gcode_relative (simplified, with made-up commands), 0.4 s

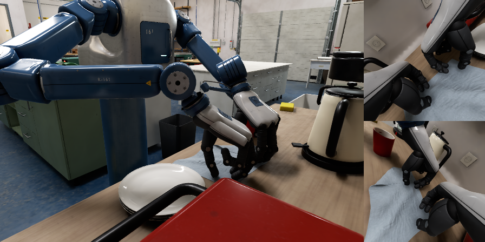R 728 -273 21, 0 0 -100, 78 63 0, 30, tips 22 41 177, 34 92 178, 9 92 178, -14 58 94, -30 56 85. L 739 -141 21, 2 0 -100, -96 27 -2, 23, tips 22 -46 175, 33 -90 177, 9 -90 177, -14 -58 85, -31 -58 76. Camera 989 -747 344, -62 71 -32, 75 66 0

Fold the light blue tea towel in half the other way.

T1 G91 G1 X3.2 Y-2.9 Z-1.2 A0.0 B0.0 C0.0 S30.7
T2 G91 G1 X-4.9 Y0.7 Z20.0 A-0.7 B-2.2 C-0.7 S27.7
T2 M100 (thumb) 0.3 2.6 0.6
T2 M100 (index) 0.8 -2.7 1.0
T2 M100 (middle) 0.0 -2.4 1.3
T2 M100 (ring) 0.1 0.5 6.6
T2 M100 (little) 0.3 1.2 5.5
